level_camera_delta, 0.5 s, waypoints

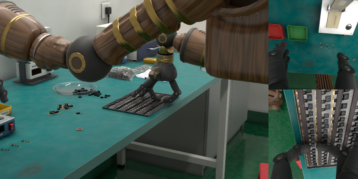R 101 480 1520, -4 100 2, -88 -5 47, 12, tips 0 -16 128, 23 104 128, 0 14 131, -23 94 136. L -384 349 1077, 0 100 0, 48 0 88, 126, tips 0 76 145, 23 -74 147, 0 -74 147, -23 -74 147. Camera 485, 0 28 96, 100 0 0

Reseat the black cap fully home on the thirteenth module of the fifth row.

R502459500500500500538t500481503i500499501m500519501r500506494 L500500500
